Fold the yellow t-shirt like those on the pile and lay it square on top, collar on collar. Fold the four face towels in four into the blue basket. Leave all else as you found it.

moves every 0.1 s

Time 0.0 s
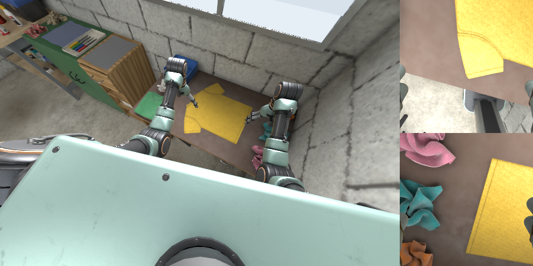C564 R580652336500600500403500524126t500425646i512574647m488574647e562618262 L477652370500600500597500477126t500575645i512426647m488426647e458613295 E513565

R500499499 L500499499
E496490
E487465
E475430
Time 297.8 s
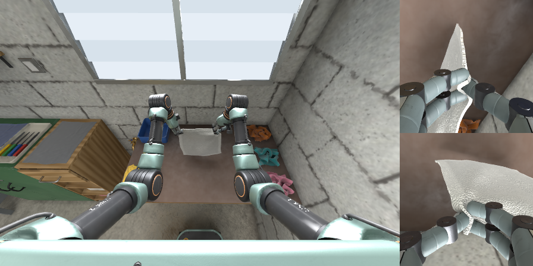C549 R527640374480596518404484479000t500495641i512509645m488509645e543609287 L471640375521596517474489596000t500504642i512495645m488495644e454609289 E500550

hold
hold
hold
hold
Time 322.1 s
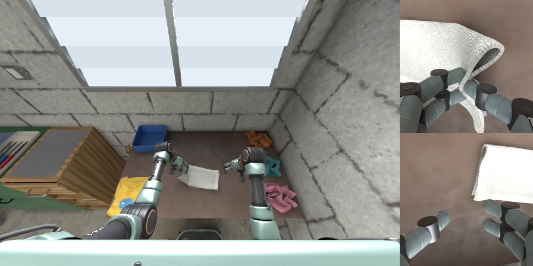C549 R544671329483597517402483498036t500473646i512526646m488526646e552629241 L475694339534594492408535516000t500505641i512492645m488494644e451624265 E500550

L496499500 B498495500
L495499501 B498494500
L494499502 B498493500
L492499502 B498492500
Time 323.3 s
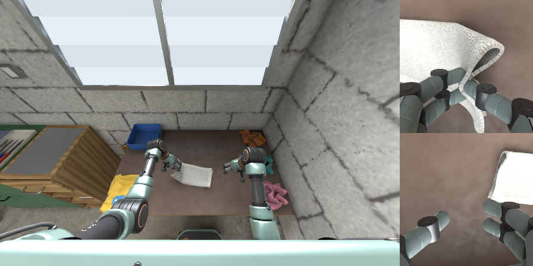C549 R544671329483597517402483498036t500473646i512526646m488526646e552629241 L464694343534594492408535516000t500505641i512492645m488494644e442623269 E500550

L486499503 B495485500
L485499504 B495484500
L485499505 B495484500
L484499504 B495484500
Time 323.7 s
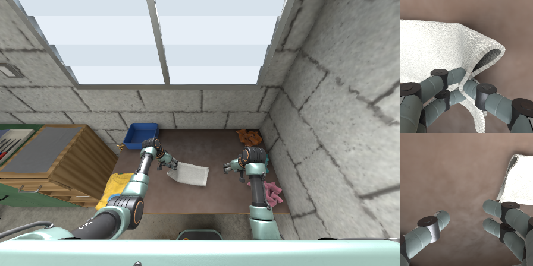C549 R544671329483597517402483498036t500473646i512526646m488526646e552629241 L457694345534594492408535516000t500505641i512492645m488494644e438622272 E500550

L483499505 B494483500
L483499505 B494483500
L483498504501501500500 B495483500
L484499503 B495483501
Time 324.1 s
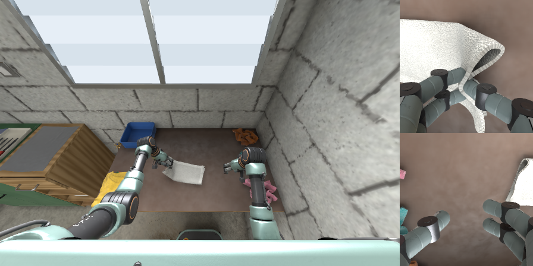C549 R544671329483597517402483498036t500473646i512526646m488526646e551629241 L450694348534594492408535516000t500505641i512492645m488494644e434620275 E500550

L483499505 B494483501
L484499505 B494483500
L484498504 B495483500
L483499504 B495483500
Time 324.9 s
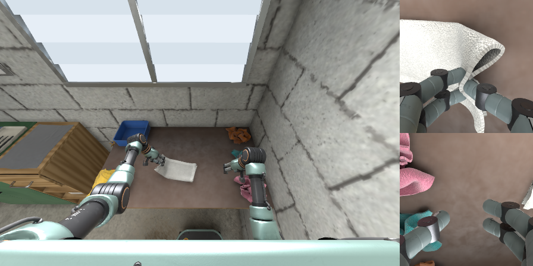C549 R544671329483597517402483498036t500473646i512526646m488526646e552629241 L437694352534594493408535517000t500505641i512492645m488494644e426615281 E500550

L487499503 B495486500
L488498503 B496486501
L489499503 B496487501
L488499503 B496488500
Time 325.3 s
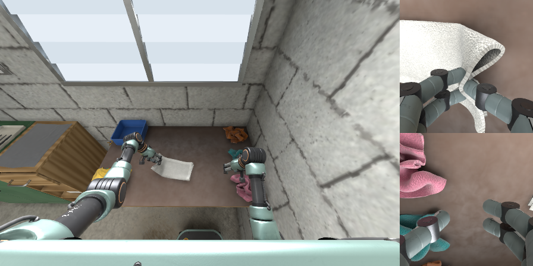C549 R544671329483597517402483498036t500473646i512526646m488526646e552629241 L432694354534594493408535517000t500505641i512492645m488494644e424612284 E500550

L489499502 B496490500
L490498502 B497490500
L491499502 B497491500
L492499502 B498492500
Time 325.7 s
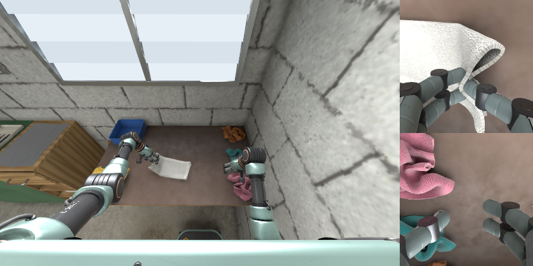C549 R544671329483597517402483498036t500473646i512526646m488526646e552629241 L427694356534594492408535517000t500505641i512492645m488494644e422610287 E500550

L494498502 B498493500
L495498500 B498494500
L496499500 B498495500
L496499499 B499496500
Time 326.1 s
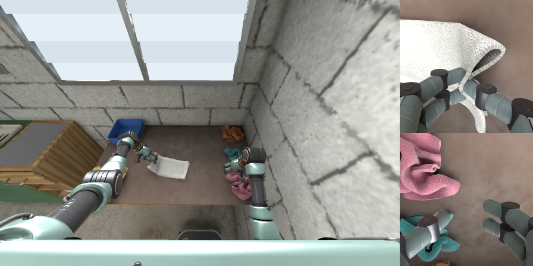C549 R544671329483597517402483498036t500473646i512526646m488526646e551629240 L425694356534594493408535517000t500505641i512492645m488494644e421608289 E500550

L497499499
B499498500
hold
hold
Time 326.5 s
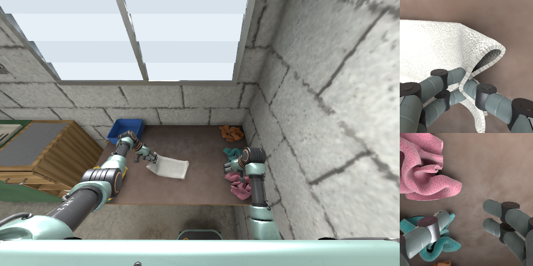C549 R544671329483597517402483498036t500473646i512526646m488526646e552629240 L424694357534594493408535517000t500505641i512492645m488494644e421607289 E500550

L501498498
hold
hold
hold
L509496498502500505500
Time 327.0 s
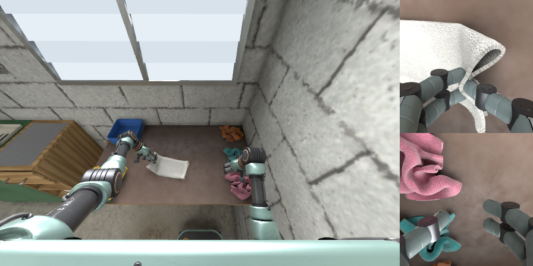C549 R544671329483597517402483498036t500473646i512526646m488526646e552629240 L424694357534594493408535517000t500505641i512492645m488494644e421607289 E500550

L517493496503500509500
L523491493504500512500
L525489494505499513500
L527492494504499513500
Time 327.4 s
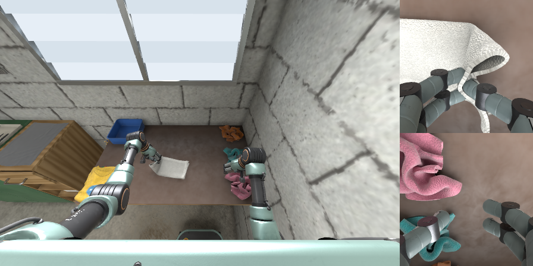C549 R544671329483597517402483498036t500473646i512526646m488526646e552629241 L432691355519598498404519518000t500505641i512492645m488495644e428617278 E500550

L528496495502500512500
L529499496501500511500
L529501496500500510500
L529501495500500509500
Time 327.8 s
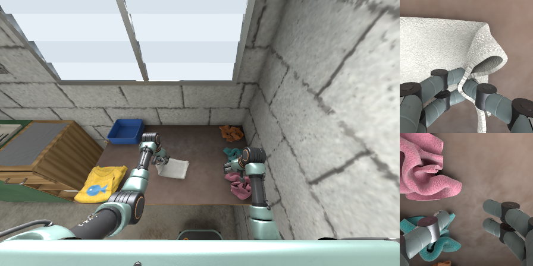C549 R544671329483597517402483498036t500473646i512526646m488526646e552629241 L443690354503600500402503518000t500505641i512492645m488495644e441621274 E500550

L529500495500500509500m500517491
L527501495498500508500
L524503496496500504500
L521505497494500501500
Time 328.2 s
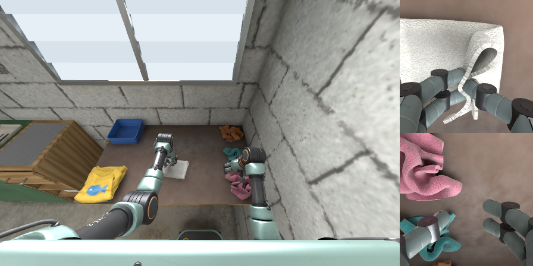C549 R544671329483597517402483498036t500473646i512526646m488526646e551629241 L454691352493600498402494518000t500505641i512492645m488495644e451619275 E500550

L519506497494500500500
L520506497494500500500
L520506496494500500500
L519506497495500500500
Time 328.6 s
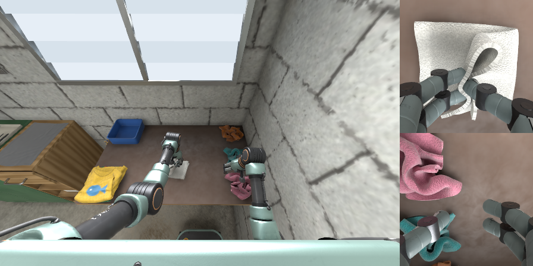C549 R544671329483597517402483498036t500473646i512526646m488526646e552629241 L462694351493599488402495518000t500505641i512492645m488495644e455615281 E500550

L518509497496500501500
L516511497497500502500
L516512497498500502500
L513508497498500502500
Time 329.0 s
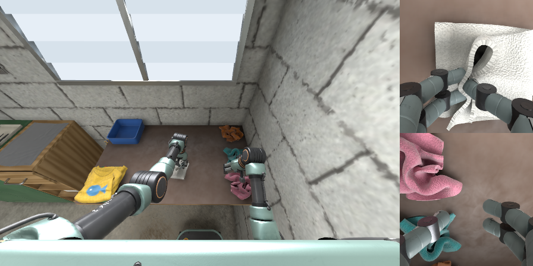C549 R544671329483597517402483498036t500473646i512526646m488526646e551629241 L469699350490598484402493519000t500505641i512492645m488495644e458608289 E500550

L506503498
hold
hold
hold
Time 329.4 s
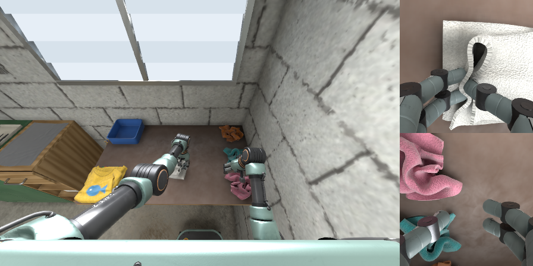C549 R544671329483597517402483498036t500473646i512526646m488526646e551629240 L471700350489598482402492519000t500505641i512492645m488495644e459605292 E500550

hold
hold
L499498498
hold
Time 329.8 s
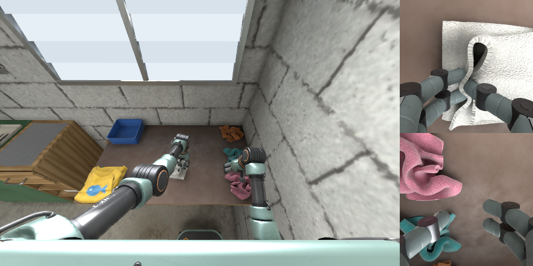C549 R544671329483597517402483498036t500473646i512526646m488526646e551629240 L471700349489598482402493519000t500505641i512492645m488495644e459605292 E500550

hold
hold
L501501497
L503503497
L504505498
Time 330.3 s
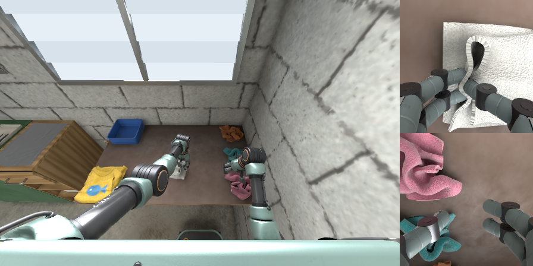C549 R544671329483597517402483498036t500473646i512526646m488526646e551629241 L471701349489598482402492519000t500505641i512492645m488495644e459605292 E500550

L504504499
L502502498
Le500499500
Le500504496
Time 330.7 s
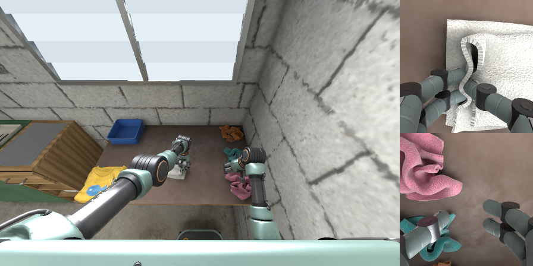C549 R544671329483597517402483498036t500473646i512526646m488526646e551629240 L472703349489598483402492519000t500505641i512492645m488495644e459599297 E500550

Le500502497
Le499498500
Le499499500
Le499499500
hold
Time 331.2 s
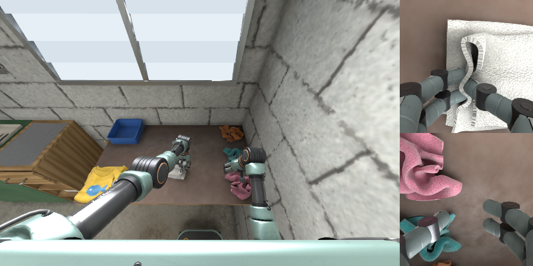C549 R544671329483597517402483498036t500473646i512526646m488526646e551629241 L472703349489598483402493519000t500505641i512492645m488495644e460600296 E500550

hold
L501498497500500498500t500487493i500513494m500510495
L502498497500500497500t500503500i500499499m500496500
L502498497500500496500t500514504i500490501m500487502
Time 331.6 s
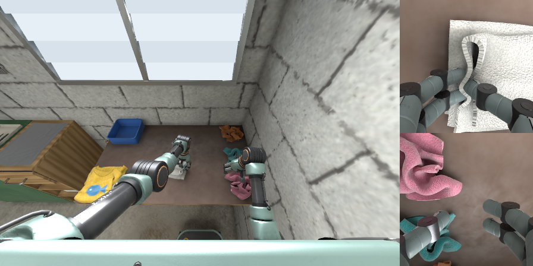C549 R544671329483597517402483498036t500473646i512526646m488526646e551629241 L473702349492598482402495519000t500507641i512491645m488493644e459602294 E500550

L503498498501499496500t500517504i500488501m500485502
L503499498501499496500t500517504i500488501m500486502
L503499498500500496500t500507502i500494501m500494501
L502498499500500496500t500501501i500498501
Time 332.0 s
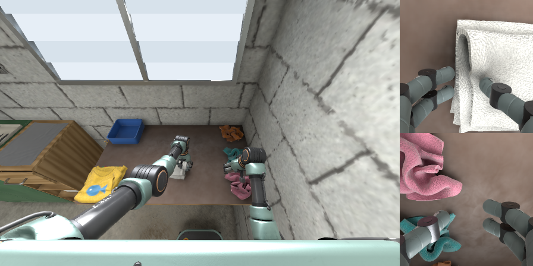C549 R544671329483597517402483498036t500473646i512526646m488526646e551629241 L475703349498598483402501518027t500523646i512479646m488479646e459605292 E500550

L502498499500500497500t500498499
L502499498500500498500t500494498i500504499m500504499
Lt500499500i500501500m500501501
hold
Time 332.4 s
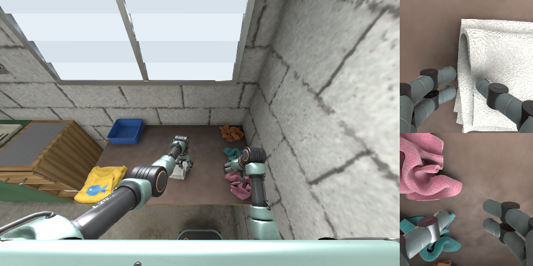C549 R544671329483597517402483498036t500473646i512526646m488526646e551629241 L475703349500598483402503518023t500521646i512480647m488480647e458606291 E500550

Lt500502501m500499501
hold
L499498498t500503500i500497500m500497500
L500493498500499498500
L502489498500499496500t500503500
L503486498500500496500
